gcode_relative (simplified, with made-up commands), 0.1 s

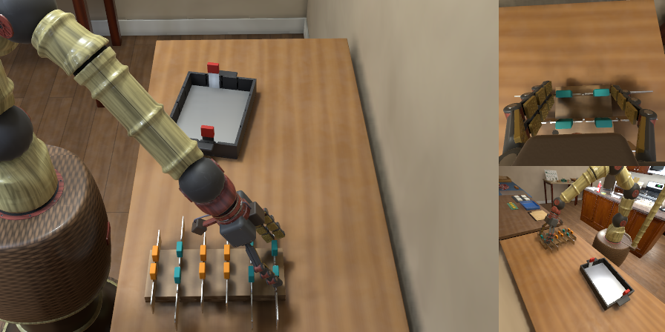R 603 -282 66, 49 -3 -87, -6 -100 -1, 104. Camera 499 -1036 1121, 5 70 -72, 100 -8 -1

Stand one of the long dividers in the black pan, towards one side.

G91 G1 X0.0 Y0.0 Z0.0 A0.0 B0.0 C0.0 S76.8
